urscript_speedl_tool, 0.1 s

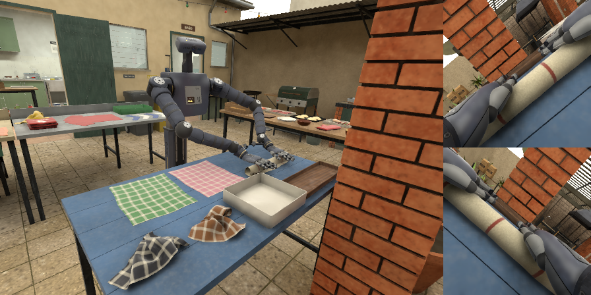R 251 542 1163, 39 88 -26, 73 -47 -50, 30, tips 54 104 76, 27 144 97, 4 154 102, -18 145 97, -40 123 85. L 383 541 1287, 26 88 -39, -49 47 73, 31, tips 55 -102 76, 27 -143 97, 4 -153 102, -17 -145 97, -40 -123 85. Base. Camera 529, 1 32 95, 100 -4 0

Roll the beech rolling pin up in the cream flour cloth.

speedl(in_tool([-0.012, 0.056, 0.025, 0.00, 0.00, 0.00]), a=5) # right
rq_move(171) # right
set_thumb([0.000, 0.000, 0.000]) # right
set_index([0.000, 0.000, 0.000]) # right
set_middle([0.000, 0.000, 0.000]) # right
set_ring([0.000, 0.000, 0.000]) # right
set_little([0.000, 0.000, 0.000]) # right
speedl(in_tool([-0.008, -0.050, 0.026, -0.01, 0.00, 0.04]), a=5) # left
rq_move(172) # left
set_thumb([0.000, 0.000, 0.000]) # left
set_index([0.000, 0.000, 0.000]) # left
set_middle([0.000, 0.000, 0.000]) # left
set_ring([0.000, 0.000, 0.000]) # left
set_little([0.000, 0.000, 0.000]) # left
set_base([0.000, 0.000, 0.00])
